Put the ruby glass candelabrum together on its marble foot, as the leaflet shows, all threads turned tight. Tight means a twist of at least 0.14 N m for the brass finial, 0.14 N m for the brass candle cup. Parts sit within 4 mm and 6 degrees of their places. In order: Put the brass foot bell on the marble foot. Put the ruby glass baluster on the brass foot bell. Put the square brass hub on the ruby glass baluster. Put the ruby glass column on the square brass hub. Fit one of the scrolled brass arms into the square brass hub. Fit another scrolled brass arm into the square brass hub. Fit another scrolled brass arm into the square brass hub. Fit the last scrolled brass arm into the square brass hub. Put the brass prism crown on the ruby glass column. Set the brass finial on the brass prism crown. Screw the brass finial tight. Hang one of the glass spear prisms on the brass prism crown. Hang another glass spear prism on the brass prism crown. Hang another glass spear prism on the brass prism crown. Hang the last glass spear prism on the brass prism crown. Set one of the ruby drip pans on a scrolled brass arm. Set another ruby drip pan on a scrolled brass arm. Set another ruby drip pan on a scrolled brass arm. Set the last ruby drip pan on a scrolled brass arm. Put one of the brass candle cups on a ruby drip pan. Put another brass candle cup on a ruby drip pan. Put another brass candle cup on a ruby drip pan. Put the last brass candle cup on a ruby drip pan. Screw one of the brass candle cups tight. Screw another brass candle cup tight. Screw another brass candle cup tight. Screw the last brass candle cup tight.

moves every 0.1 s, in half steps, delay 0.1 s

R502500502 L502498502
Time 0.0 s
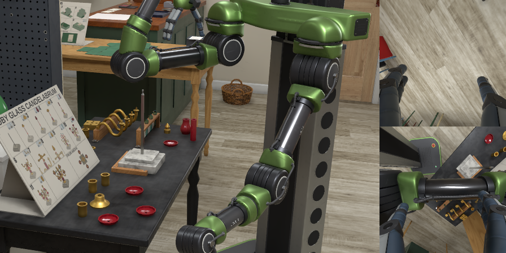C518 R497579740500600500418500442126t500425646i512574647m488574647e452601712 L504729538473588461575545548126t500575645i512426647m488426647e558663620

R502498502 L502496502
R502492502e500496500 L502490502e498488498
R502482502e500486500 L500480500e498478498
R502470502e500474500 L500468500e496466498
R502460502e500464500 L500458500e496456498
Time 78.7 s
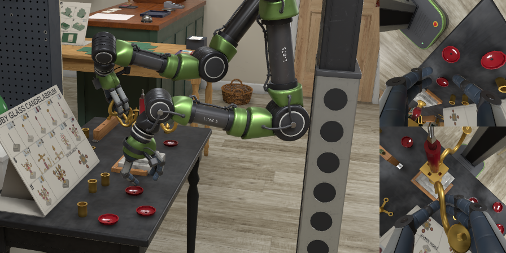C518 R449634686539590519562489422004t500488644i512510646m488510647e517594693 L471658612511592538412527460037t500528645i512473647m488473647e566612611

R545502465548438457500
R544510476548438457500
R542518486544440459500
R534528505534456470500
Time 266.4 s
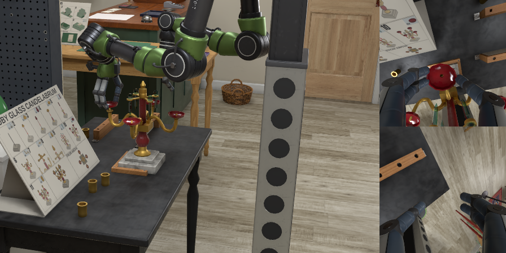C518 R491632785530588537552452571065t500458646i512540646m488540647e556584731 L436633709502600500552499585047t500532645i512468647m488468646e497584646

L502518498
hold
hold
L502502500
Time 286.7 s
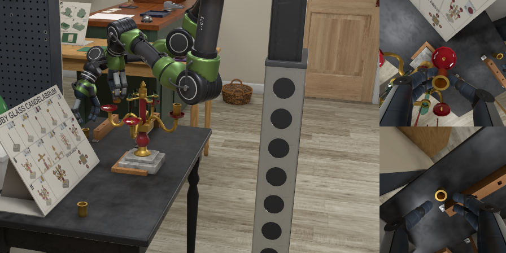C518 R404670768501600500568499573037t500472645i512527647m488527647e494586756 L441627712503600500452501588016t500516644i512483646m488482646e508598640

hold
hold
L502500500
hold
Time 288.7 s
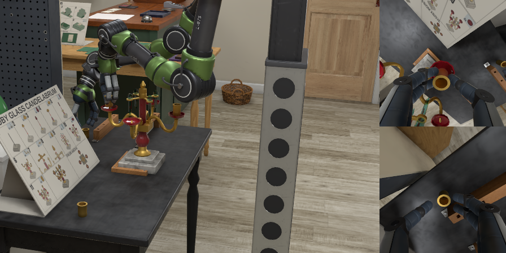C518 R404672768500600500568500573037t500472645i512527647m488527647e494586756 L434630709505600494452507588016t500517645i512484646m488483646e504598643

L502510498
L502508500500502502500
L502504500500506502500
L502500500500518500500
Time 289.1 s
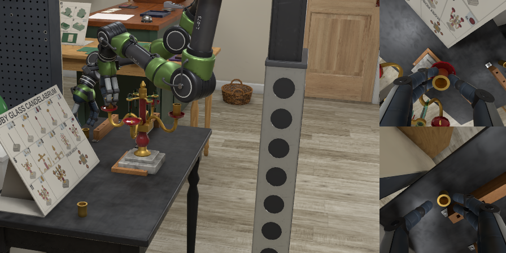C518 R404672768500600500568500573037t500472645i512527647m488527647e494586756 L435632709505600494453507588016t500517645i512484646m488483646e504598643

L502500500502532500500
L504500499502554500500
L504500499502570500500
L504500499502582500500
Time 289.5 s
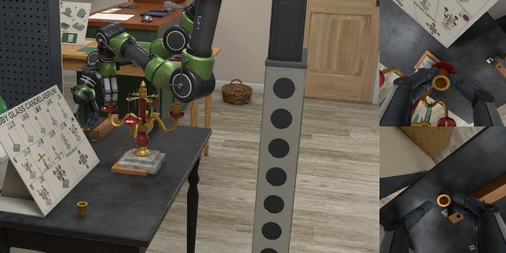C518 R404672768500600500568500573037t500472645i512527647m488527647e494586756 L435632709504600494472507596016t500517645i512484646m488483646e503598644

L504500499504586499500
L504500499504588499500
L506500499504588499500
L506500499504588499500
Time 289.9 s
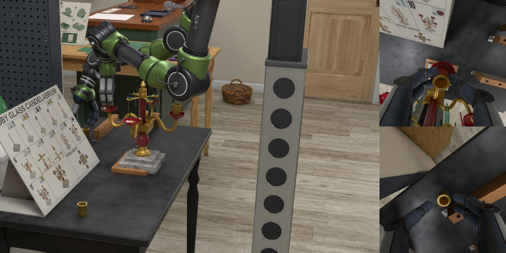C518 R404672768500600500568500573037t500472645i512527647m488527647e494586756 L435632709501600495520505598016t500517645i512484646m488483646e498597646

L506500499503586497500
L504500499502576498500
L504500499502562500500
L503500497500540500500
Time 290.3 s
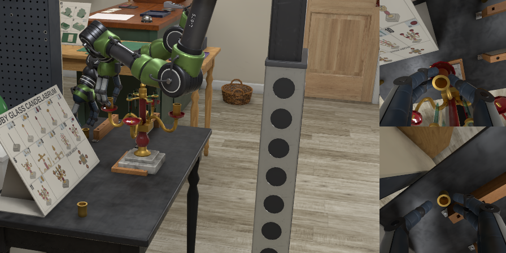C518 R404672768500600500568500573037t500472645i512527647m488527647e494586756 L435632709499600496562503578016t500517645i512484646m488483646e493595649

L503500497
hold
hold
hold
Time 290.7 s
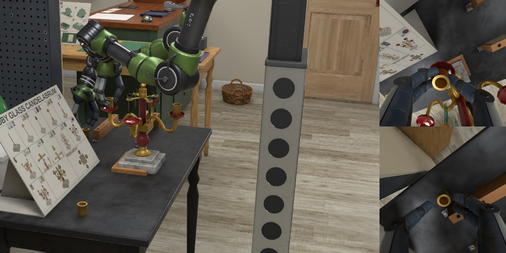C518 R404672768500600500568500573037t500472645i512527647m488527647e494586756 L435632709499600497572503569016t500517645i512484646m488483646e492595650

R503516497
R505534497
R505544497
R503540497500500500500
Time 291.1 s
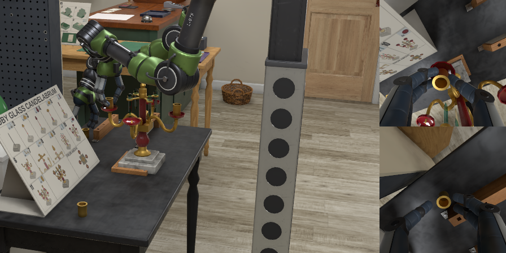C518 R404676767500600500568500573037t500472645i512527647m488527647e492585756 L436632709499600497572503569016t500517645i512484646m488483646e492595650

R502526500
hold
hold
hold
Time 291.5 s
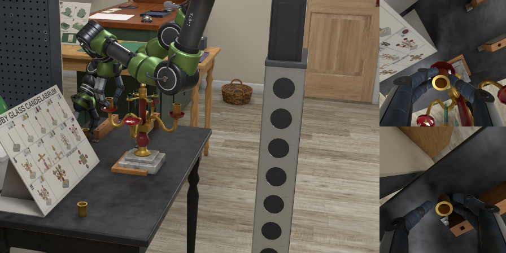C518 R404680768500600500568500573037t500472645i512527647m488526647e489583757 L435632709499600497572503569016t500517645i512484646m488483646e492595650

hold
Rt500508500i500491500m500492500 Lt500493498i500506498m500506498
Rt500512500i500488500m500488500 Lt500501500i500501500m500501500
Rt500512500i500488500 Lt500502500i500499500m500499500
Rt500505499i500496499m500496499 Lt500503500i500498500m500497500
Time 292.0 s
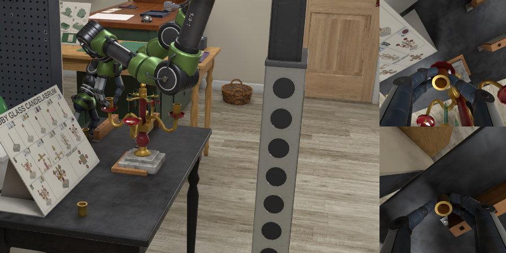C518 R405680768500600500568500573019t500481646i512518647m488518647e489583757 L436632709499600496572503569019t500519645i512483646m488482646e492595650

Rt500509496i500494497m500493497 Lt500503500i500496500m500496500
Rt500515493i500489495m500488495 Lt500508500i500491500m500491500
Rt500515493i500488495m500487495 Lm500493500
Rt500515494i500487496m500486495 Lt500506500
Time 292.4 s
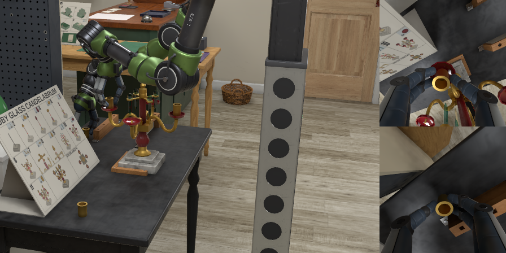C518 R404680768500600500568500573016t500484644i512517646m488517646e489583757 L436632709499600496572503569033t500525645i512476646m488475646e492595650

hold
hold
R502486498i500487495
R503464497 L502496500
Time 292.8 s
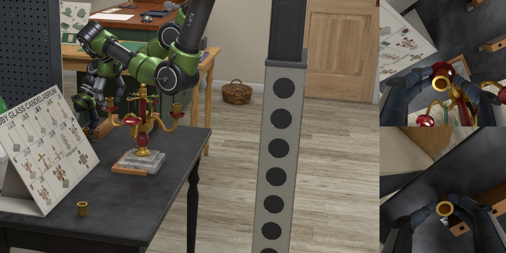C518 R404680768500600500568500573016t500484644i512517646m488517646e489583757 L436632709499600496572503570037t500528645i512473646m488473646e492595650

R514436491500496500500
R534412480500490502500
R559398469498486502500 L502486498
R579394458498482502500 L501468496502498500500
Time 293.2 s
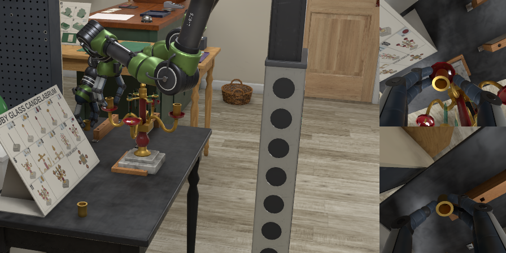C518 R408668765499600500565501576016t500484644i512517646m488517646e501590753 L436632709499600496572503570037t500528645i512473646m488473646e492595650

R593396450498482500500 L502454479502484500500
R601404447498480500500 L501450451506458499500
R605408446498480498500 L500464416506436499500
R608412443498480498500 L496486388504422499500
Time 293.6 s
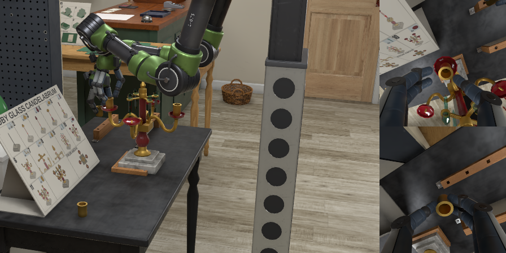C518 R424651757497600499556502583016t500484644i512517646m488517646e518596748 L435625703500600499558501581037t500528645i512473646m488473646e495596646

R610414441497482497500 L494510372502420498500
R612418440495482497500 L493530366498420498500
R612420440495482497500 L491544367496424501500
R614424442495480497500 L491550369494426501500
